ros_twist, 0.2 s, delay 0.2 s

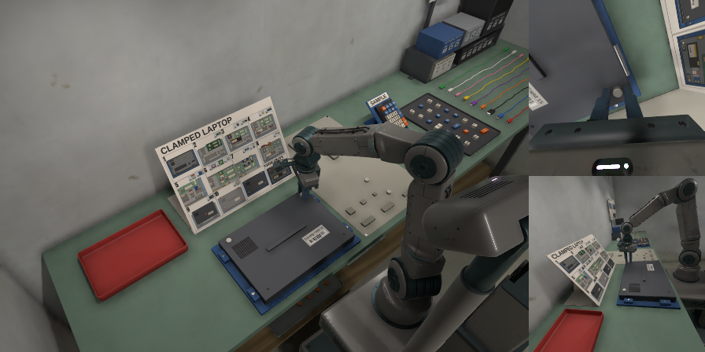R 463 67 60, 0 0 -100, 96 -29 0, 22. Base. Camera -131 597 986, 58 -37 -73, -56 -83 -2

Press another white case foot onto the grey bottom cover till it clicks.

twist: {linear: {x: -0.009, y: -0.051, z: 0.062}, angular: {x: 0.00, y: 0.00, z: -0.02}}
gripper: {position: 0.022}
cmd_vel: {linear: {x: 0.000, y: 0.000}, angular: {z: 0.00}}
